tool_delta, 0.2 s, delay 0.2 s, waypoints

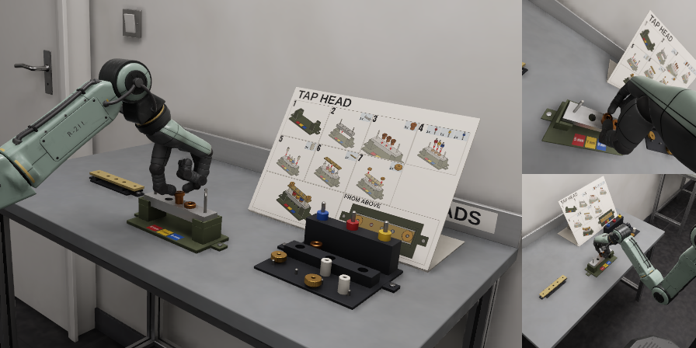R -134 376 1063, 0 100 0, 80 0 60, 7, tips 22 37 129, 24 72 132, 8 54 76, -13 51 68. Camera 453, 2 29 96, 100 -6 0

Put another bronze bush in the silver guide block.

R500500510500501502493t501512495i502490495m500500500r500500501
